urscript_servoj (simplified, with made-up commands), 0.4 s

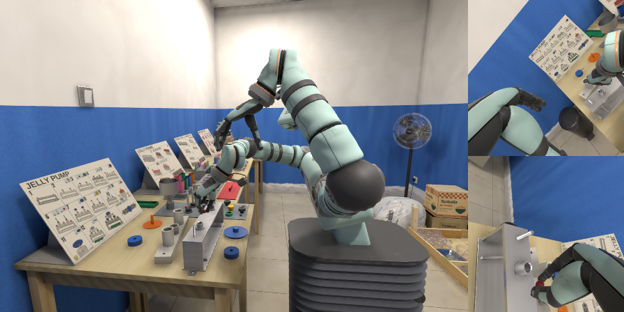R joints 125 9 -73 74 96 -98 83, 507 205 144, 14 -22 -97, 80 59 -2, 2, tips 13 28 104, 13 49 106, 6 37 54. L joints 17 111 63 105 163 -140 91, 365 363 381, 0 0 -100, -100 0 0, 81, tips 13 10 103, 18 -89 104, 3 -90 105. Torso joints 122. Base. Camera 286 951 467, 15 -97 -18, -99 -15 -2
right: servoj([2.1781, 0.1601, -1.2786, 1.2975, 1.6826, -1.7141, 1.4473])
right: rq_move(248)
right: set_thumb([0.013, 0.028, 0.104])
right: set_index([0.013, 0.049, 0.106])
right: set_middle([0.006, 0.037, 0.054])
left: servoj([0.2907, 1.9329, 1.1031, 1.8279, 2.8534, -2.4490, 1.5918])
left: rq_move(0)
left: set_thumb([0.013, 0.010, 0.103])
left: set_index([0.018, -0.089, 0.104])
left: set_middle([0.003, -0.090, 0.105])
set_torso([0.122])
set_base([0.000, 0.000, 0.0000])

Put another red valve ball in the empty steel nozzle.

right: servoj([2.1359, 0.0706, -1.2354, 1.1762, 1.5776, -1.6512, 1.3146])
right: rq_move(255)
right: set_thumb([0.014, 0.036, 0.102])
right: set_index([0.014, 0.041, 0.103])
left: servoj([0.2945, 1.9382, 1.1066, 1.8214, 2.8621, -2.4564, 1.5974])
set_torso([0.120])
set_base([0.000, 0.000, -0.0002])
